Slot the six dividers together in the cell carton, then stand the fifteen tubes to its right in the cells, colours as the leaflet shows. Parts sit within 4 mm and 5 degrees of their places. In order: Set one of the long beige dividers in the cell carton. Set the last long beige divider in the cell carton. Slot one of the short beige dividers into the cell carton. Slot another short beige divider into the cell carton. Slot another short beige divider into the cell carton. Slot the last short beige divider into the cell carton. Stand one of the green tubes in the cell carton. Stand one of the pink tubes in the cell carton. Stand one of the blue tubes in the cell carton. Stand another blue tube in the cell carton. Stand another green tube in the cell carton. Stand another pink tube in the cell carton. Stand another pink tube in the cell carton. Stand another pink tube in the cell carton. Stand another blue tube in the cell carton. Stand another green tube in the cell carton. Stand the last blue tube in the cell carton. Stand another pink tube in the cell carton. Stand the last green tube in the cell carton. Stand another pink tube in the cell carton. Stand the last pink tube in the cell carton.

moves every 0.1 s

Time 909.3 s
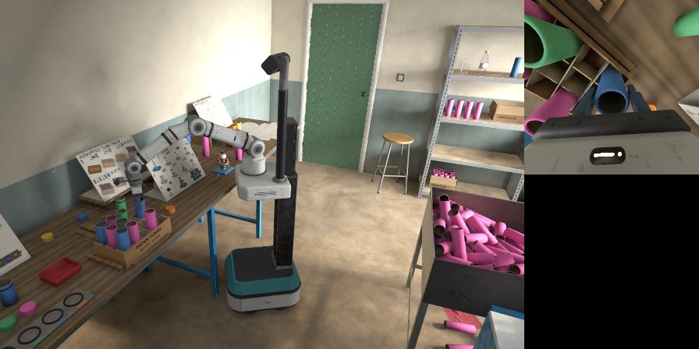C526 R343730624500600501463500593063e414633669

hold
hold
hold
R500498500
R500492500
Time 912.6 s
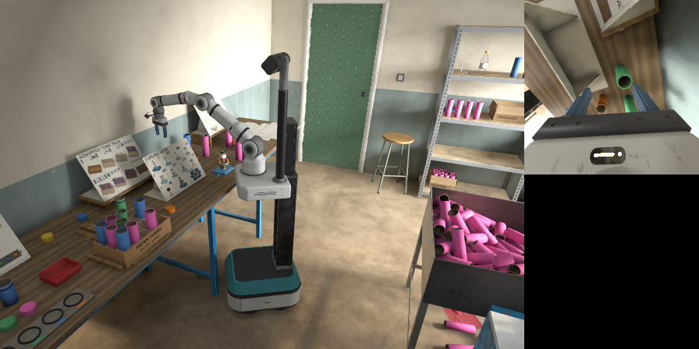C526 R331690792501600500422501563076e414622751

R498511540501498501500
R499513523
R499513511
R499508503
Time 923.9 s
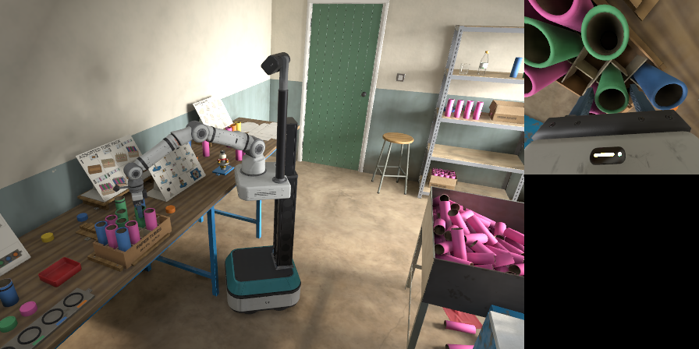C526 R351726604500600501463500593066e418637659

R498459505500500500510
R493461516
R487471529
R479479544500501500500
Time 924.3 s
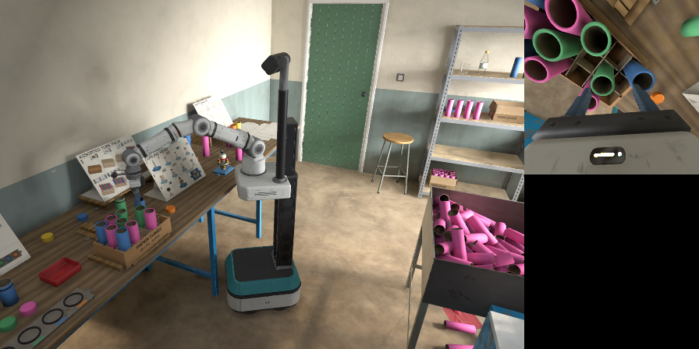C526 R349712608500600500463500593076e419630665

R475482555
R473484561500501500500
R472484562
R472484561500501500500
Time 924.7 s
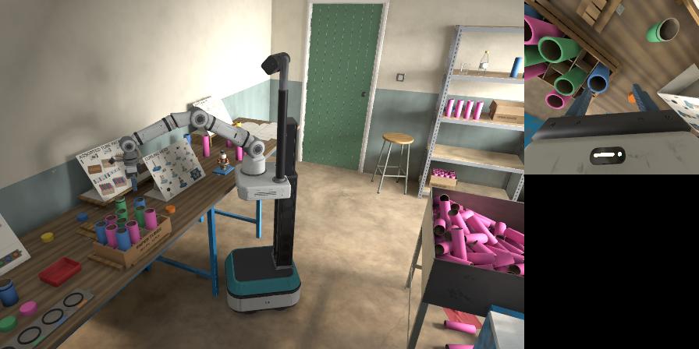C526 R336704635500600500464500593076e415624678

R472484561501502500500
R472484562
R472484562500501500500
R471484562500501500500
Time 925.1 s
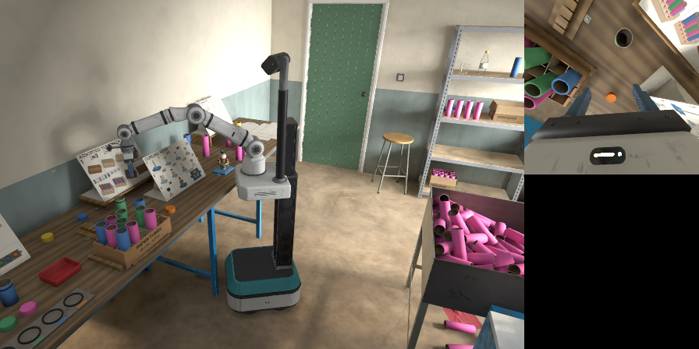C526 R325698658500600500466500594076e410623691

R471484562
R472485561501501500500
R473487560
R477493553500501500500
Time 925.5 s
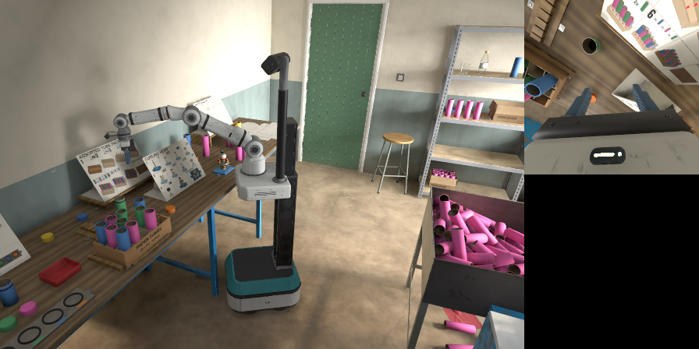C526 R311690688500600500467500594076e402631703

R481500542
R487506527
R493509515
R498506506
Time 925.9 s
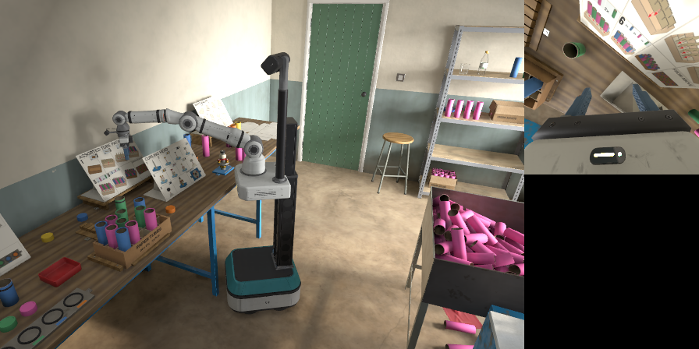C526 R305692700501600500468500595076e397640709

hold
hold
hold
hold
B499500498
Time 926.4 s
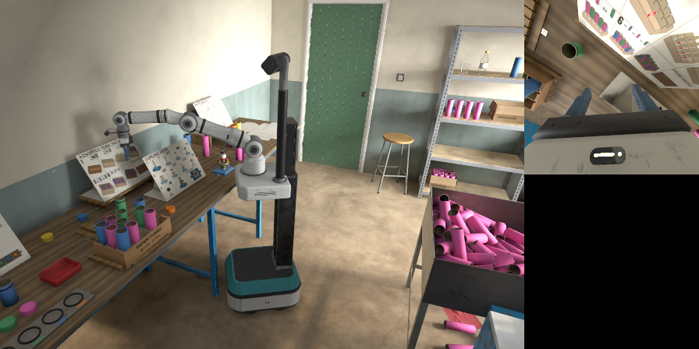C526 R305693701501600500468500595076e397640709

B495500491
B489500480
B483500468
R501498502 B477499456
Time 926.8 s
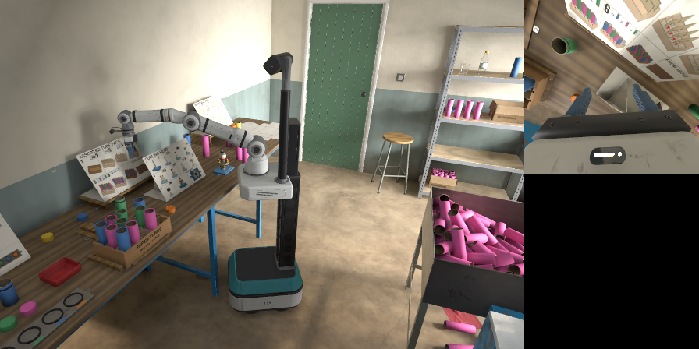C526 R309693709501600500471500596076e401640713

R500500502 B472499444
R500500502500501500500 B467498430
R501499502 B463498416
R501500501 B459498402
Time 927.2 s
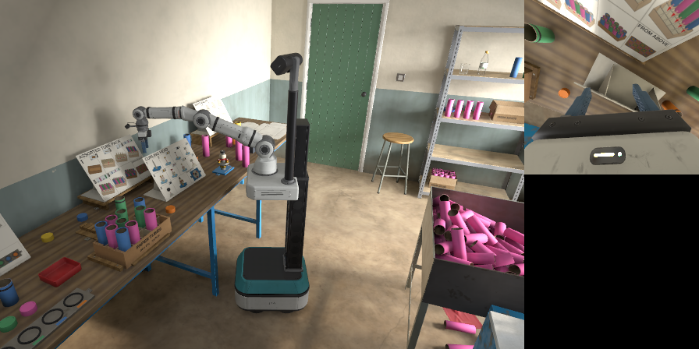C526 R325693734501600500485500599076e414641724

R501500502 B457498388
B455498377
R500499501 B453497369
R500500501 B452497363
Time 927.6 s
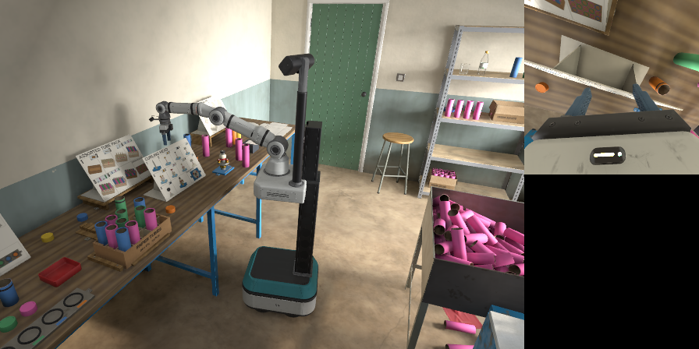C526 R350693770501600500505500600076e436640741

B452497359
B452495361
R500500500 B454492366
B456491371
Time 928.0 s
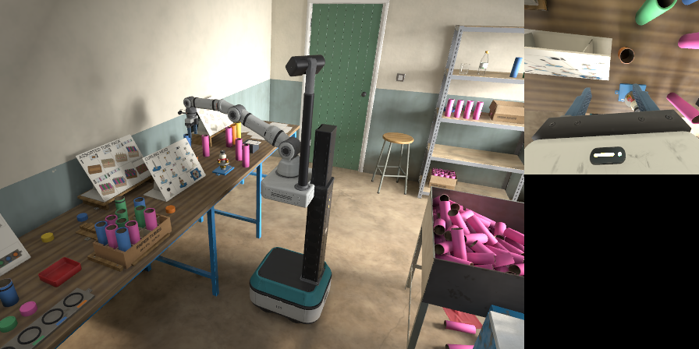C526 R386693805500600500529500596076e462640756

B459490374
B463488383
R499500499 B467486391
B473485401
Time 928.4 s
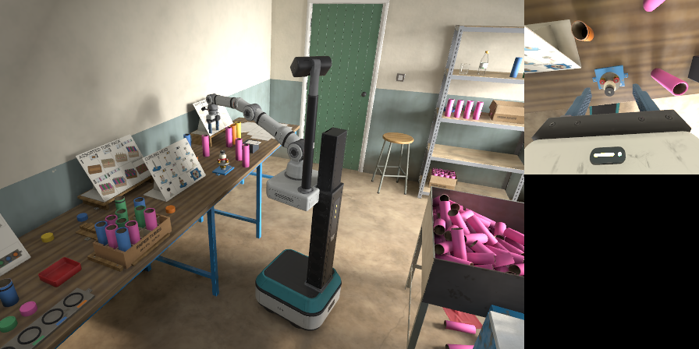C526 R419692826500600500546500589076e486640764

B479484413
R499501499 B486483424
B492482436
R499501501
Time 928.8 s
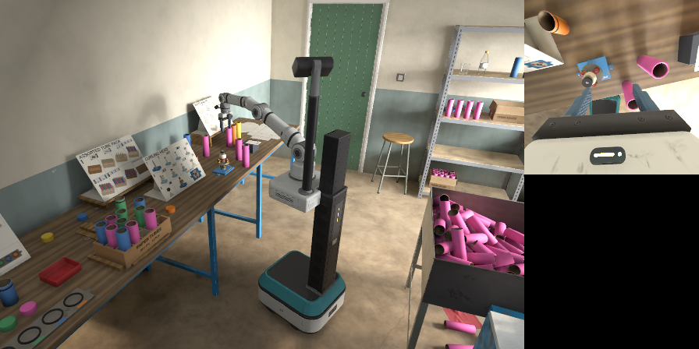C526 R437693836500600500555500584076e499640768

R498500499 B505480466
R499499499 B512479479
R498501501 B517479496
R498501499500499500500 B521479512
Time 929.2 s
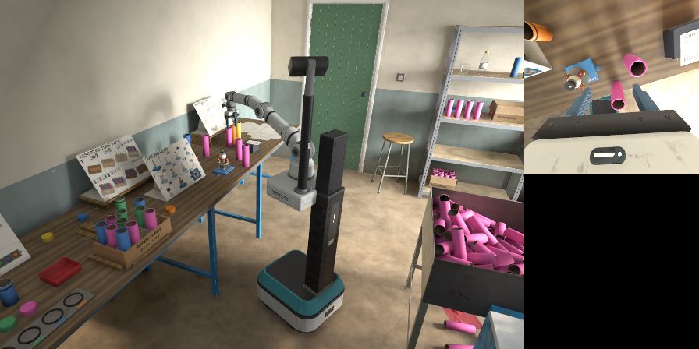C526 R445693849500600500561500579076e503640776

R498499497 B525479521
R499500499 B529479525
B533480528
R499501500 B536481531
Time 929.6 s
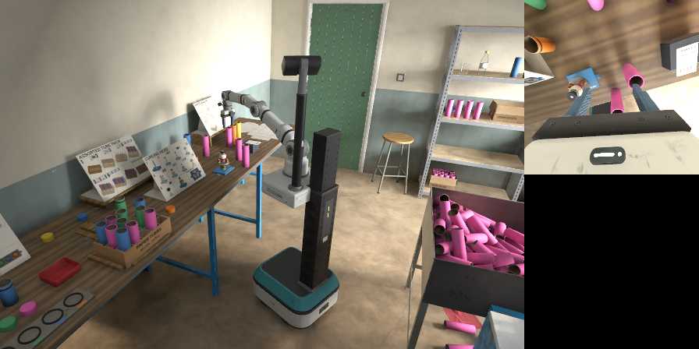C526 R438693855500600500560500580076e496640784

B539482535
B542483538
B545484541
R499499499 B547486543
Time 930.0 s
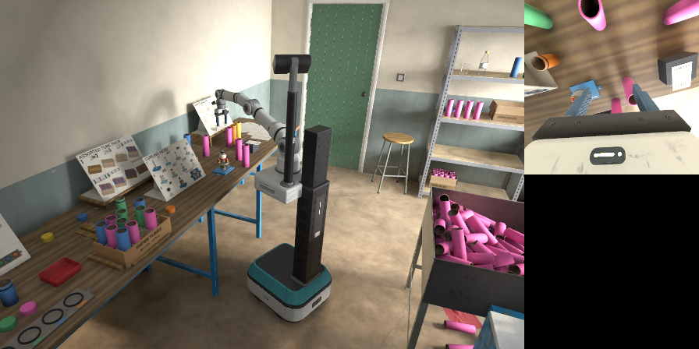C526 R423693867500600500559500581076e484640794

B548488544
B550489545
B550491545
B550493545
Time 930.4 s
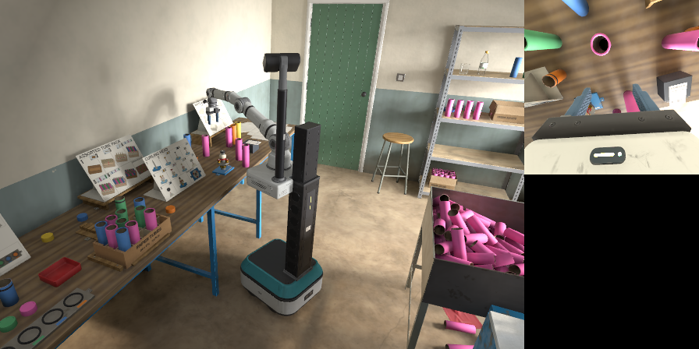C526 R405693877500600500557500582076e468640806

B550494545
B549496545
B547498544
B544499541
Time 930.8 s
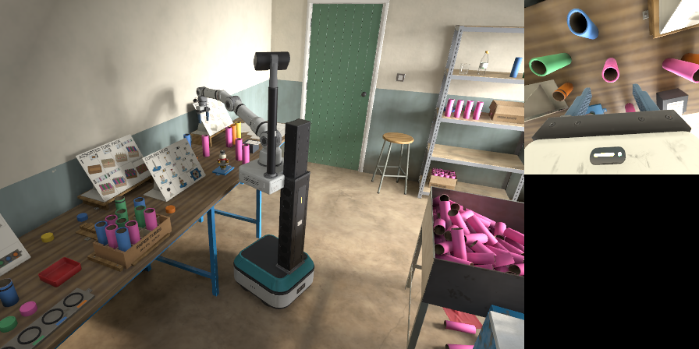C526 R385693884500600500553500585076e451640817

B541501535
B538502531
B534503525
B530504520
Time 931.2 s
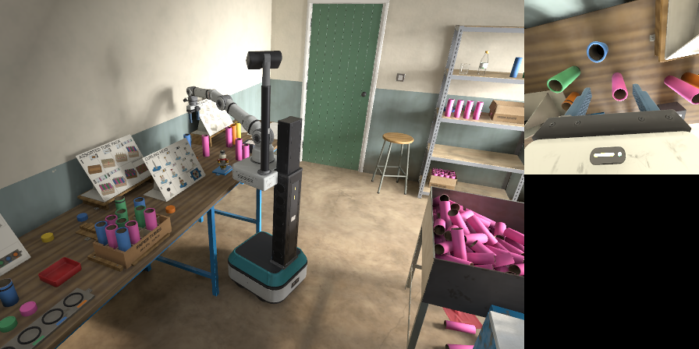C526 R368693887500600500549500587076e436640824

B526505515
R501500501 B521506509
B516507503
B512507498
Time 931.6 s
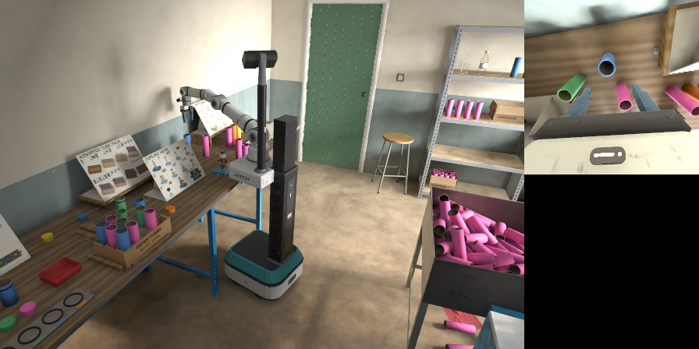C526 R356693888501600500545500589076e426640827

B507508495
hold
hold
hold
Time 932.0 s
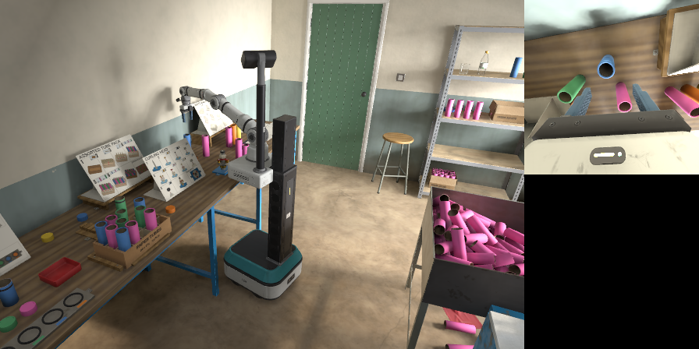C526 R354693889500600500545500589076e425640829

hold
hold
R498507499 B500500500
R496517497
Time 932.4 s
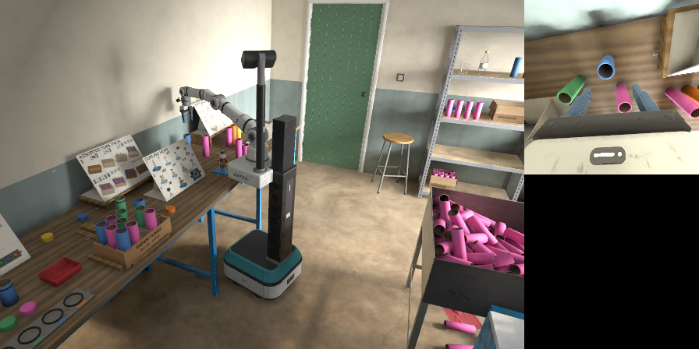C526 R354693889500600500546500589076e424640829

R493531496500499500500
R492541494
R493548495
R495550497500499500494
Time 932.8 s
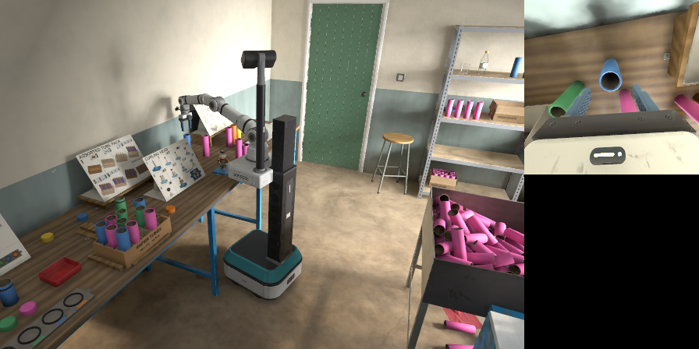C526 R351713887501600500545500590076e422644828

R498545499
R500538499
R500529500
R500521500501500500481
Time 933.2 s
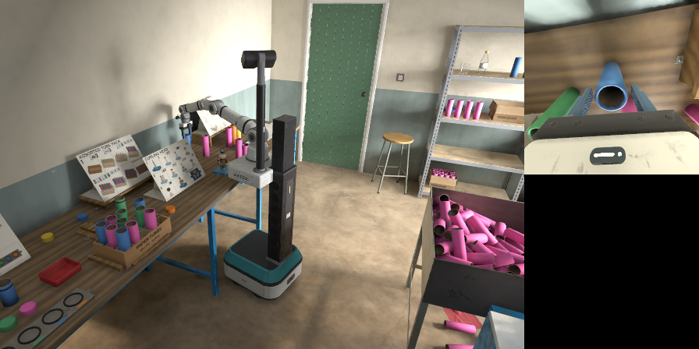C526 R351727887501600500544500590070e420650829

R500510500
hold
hold
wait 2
R501498500
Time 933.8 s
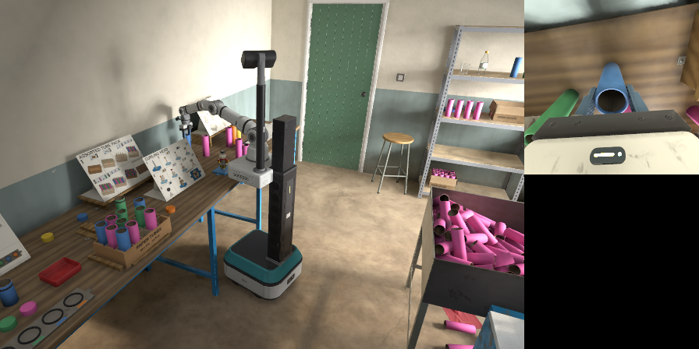C526 R350730887501600501544499590053e420650829

R501492500
R500483500
R500468500
R500454500
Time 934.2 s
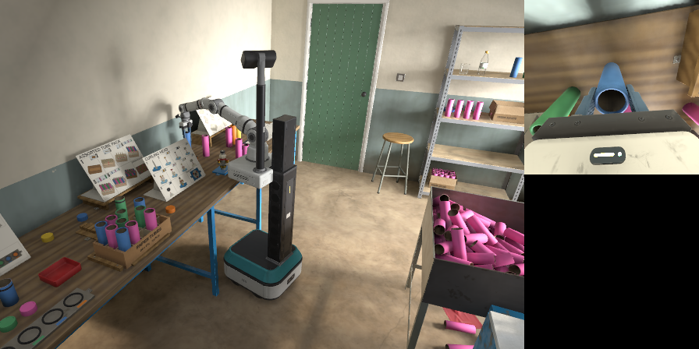C526 R351723887501600501544499590053e421647829

R500441500
R501436499
R502440495
R505446490
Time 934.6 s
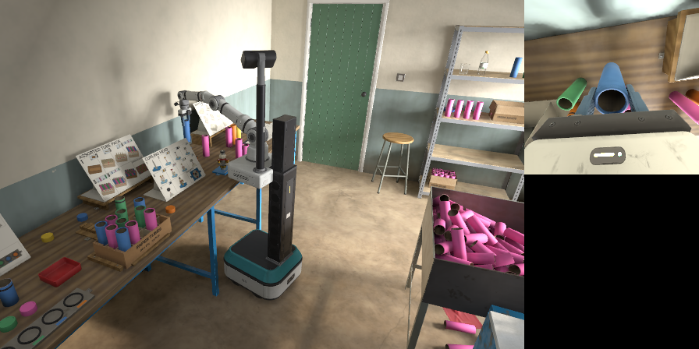C526 R351700887500600501544499590053e423641827

R510454476
R516460462
R518462451
R516462447
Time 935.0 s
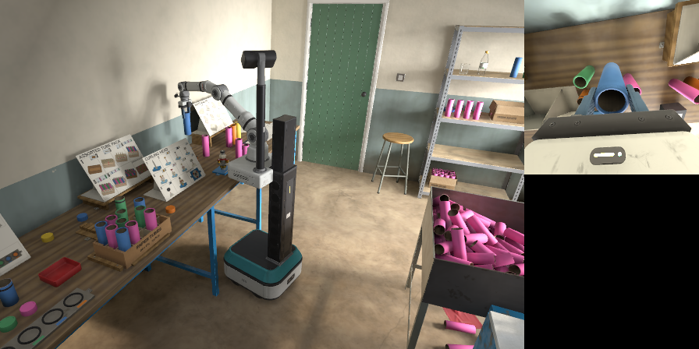C526 R357679872500600501544499590053e431618816

R509464445499500500500
R503464444
R496464443
R490465443
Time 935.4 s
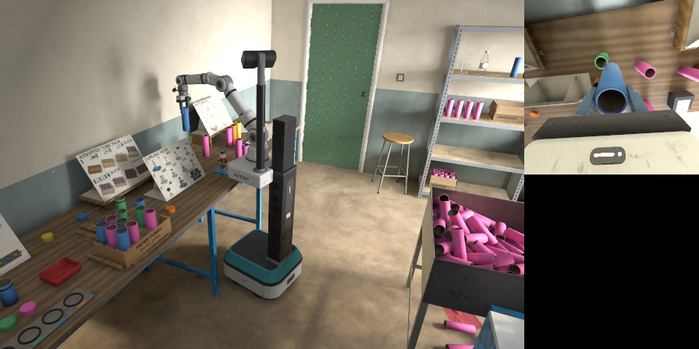C526 R360666851500600501544499590053e439602801

R483466445
R479467446
R475475445
R472484443
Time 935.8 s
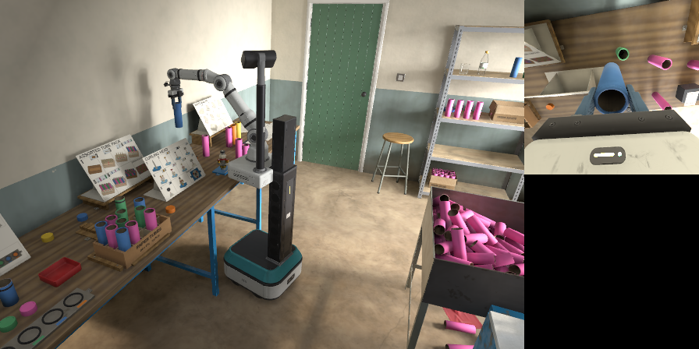C526 R351651824500600501544499590053e437600791

R470492441
R471497440
R473500439
R476501441
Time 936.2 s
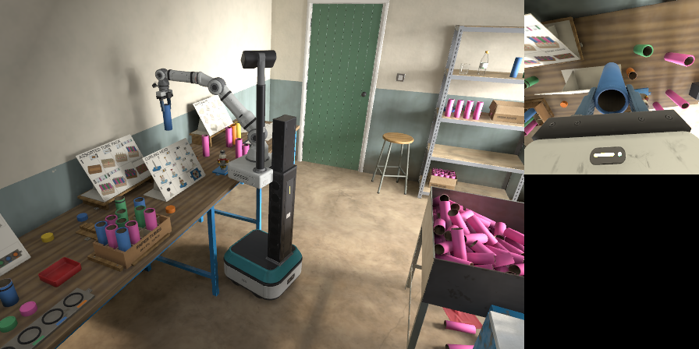C526 R339649798500600501544499590053e429605781

R481504449
R487507460
R493508474
R497509486
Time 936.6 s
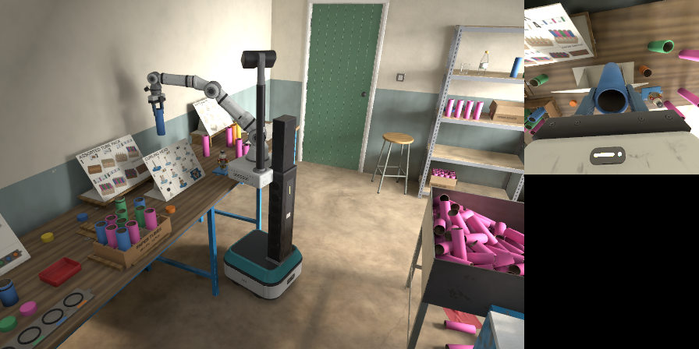C526 R333651781500600501544499590053e424608774

R500506494
hold
hold
hold
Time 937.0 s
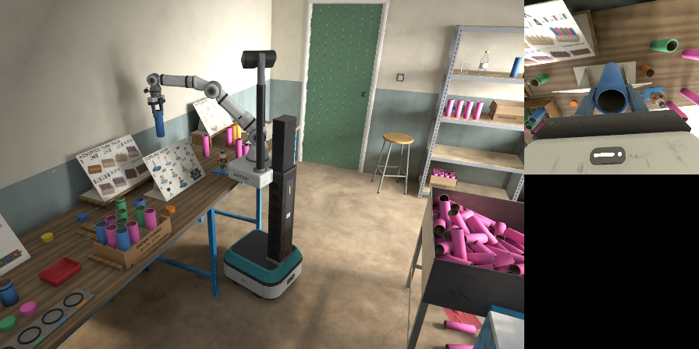C526 R333653779500600500544500590053e425608773

hold
hold
hold
R499500500
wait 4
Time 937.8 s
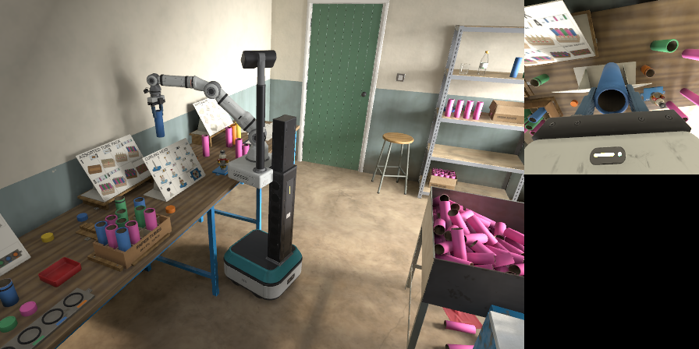C526 R333653779500600500544500590053e424608773

B495500504
B487500510
B479499519
B470499529
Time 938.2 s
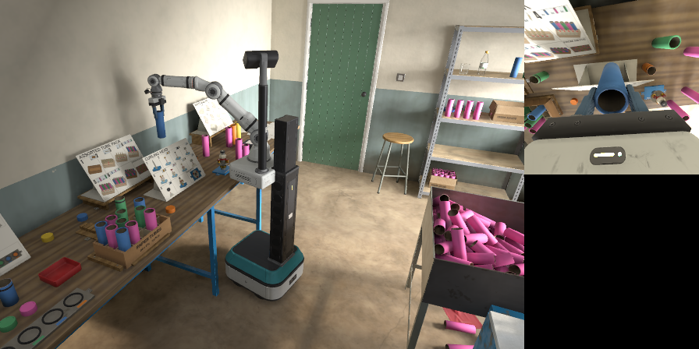C526 R337653774500600500543500590053e428608769

R502499497 B462500537
R501499498 B456500544
B451499554
R501500499 B446499562
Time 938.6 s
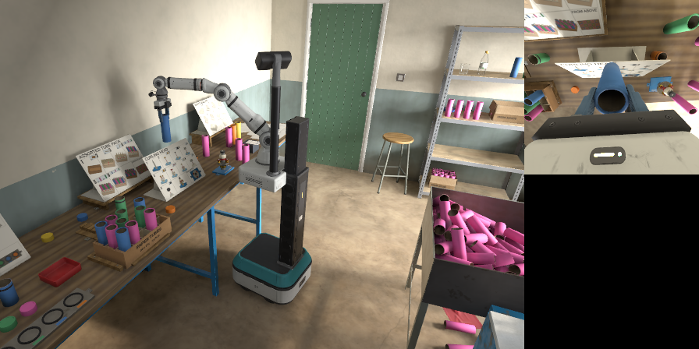C526 R352653752500600500536500593053e444608754

B444498567
R501499499 B443498571
B445498574
B447497574
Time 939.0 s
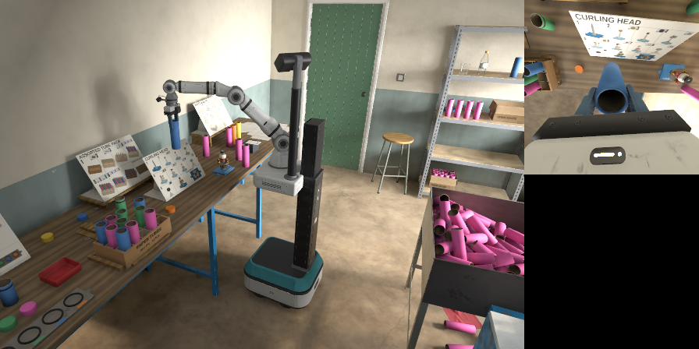C526 R372653725500600500527500596053e465608734

B451496574
B456496569
B462497561
B469497551
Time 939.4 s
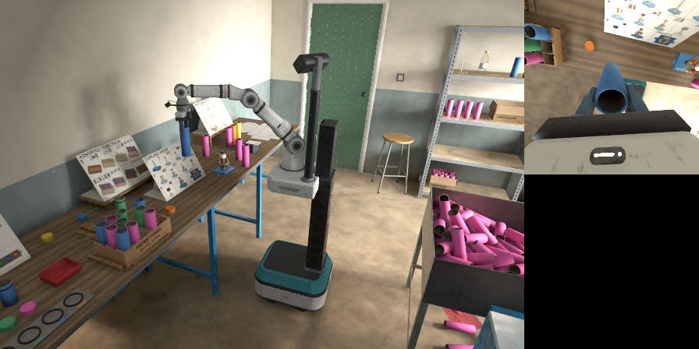C526 R396653693500600500514500599053e484608716

R498501502 B477497542
B487497532
R498501502 B496497522
B503497518
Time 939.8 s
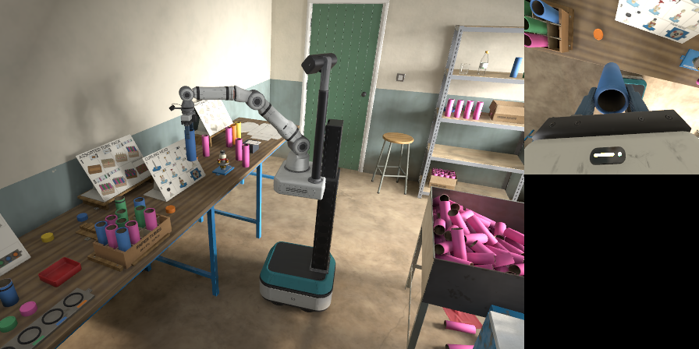C526 R404653682500600500508500600053e491608710

B510497520
B517497526
B524498534
B530498543
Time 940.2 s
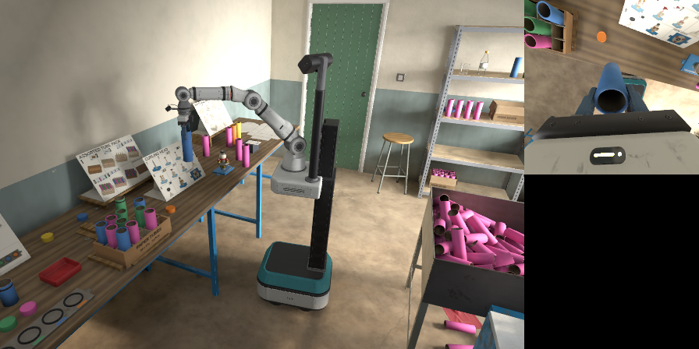C526 R398653678500600500505500600053e485608709

B535500552
R500500499 B540501560
R500500498 B544503564
B546504567
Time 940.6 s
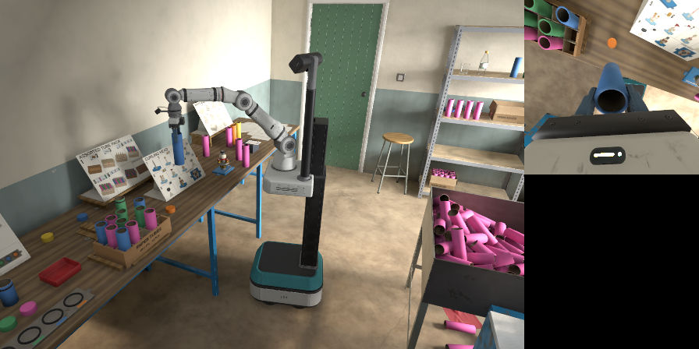C526 R390653667500600500497500600053e471608704

B549506569
R501499499 B549508566
B548510560
B546512553
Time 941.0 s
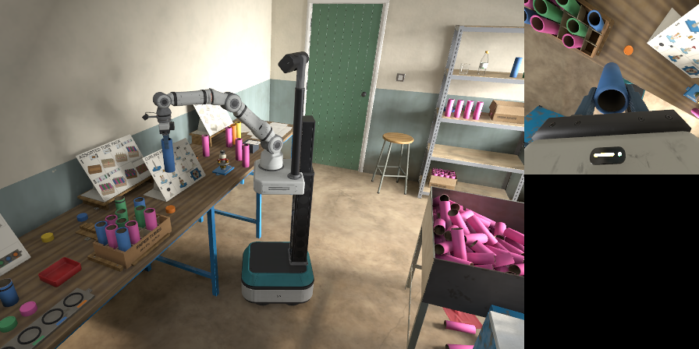C526 R382653642500600500478500598053e457608694

B543514541
R498501500 B538515531
R500500501 B532516522
B526517514
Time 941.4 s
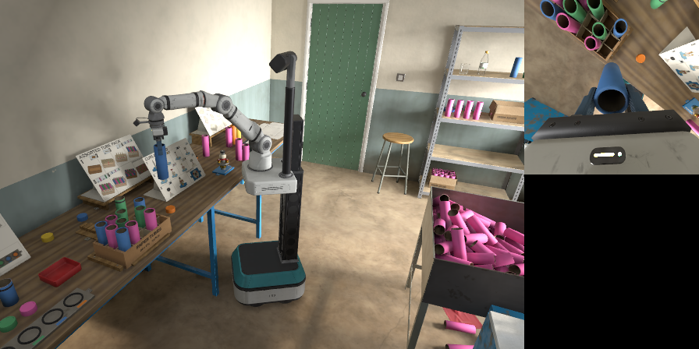C526 R379653623500600500465500594053e446608685

R501499502 B522519507
R500499500 B517519501
hold
hold
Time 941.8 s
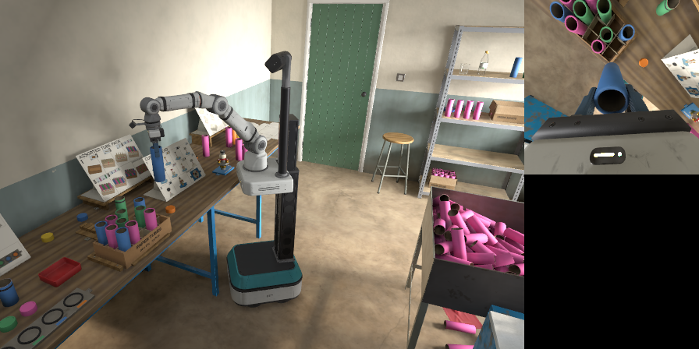C526 R376653618500600500462500593053e442608682

hold
hold
hold
hold
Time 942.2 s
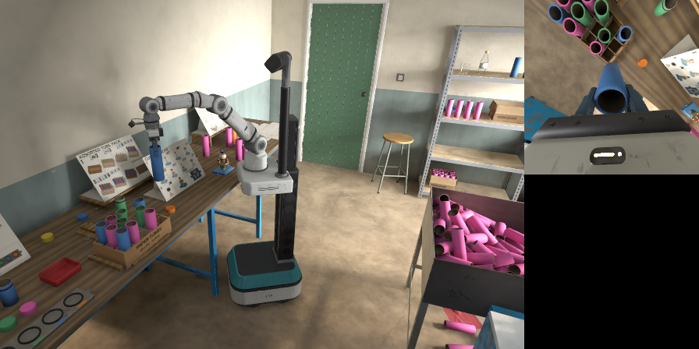C526 R375653619500600500463500593053e441608683

hold
hold
hold
R498506496 B500500500
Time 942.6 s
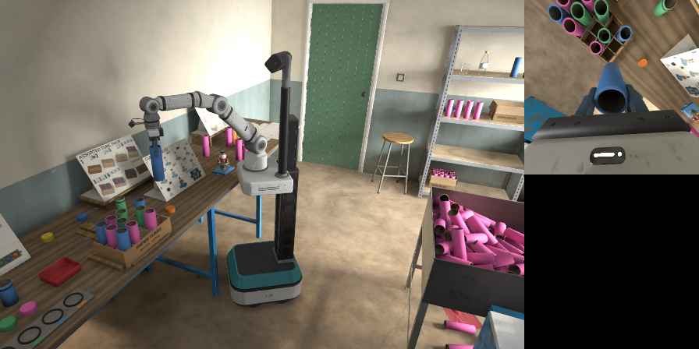C526 R375653619500600500463500593053e441608683

R495513492
R492526486500501500500
R488538484
R491548487
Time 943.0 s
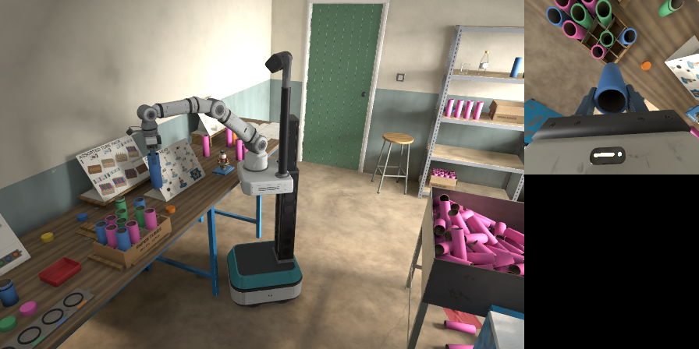C526 R373661615500600500464500593053e438614679

R496552492500500500500
R500553497
R500553500
R500553501
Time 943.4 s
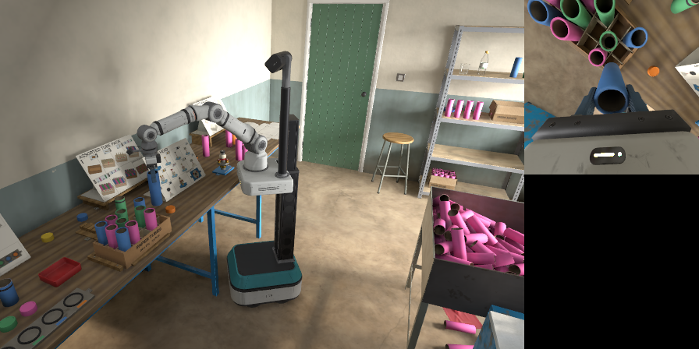C526 R371686612500600501464500593053e436617676

R500550501
R501541500
R501531500
R501521500
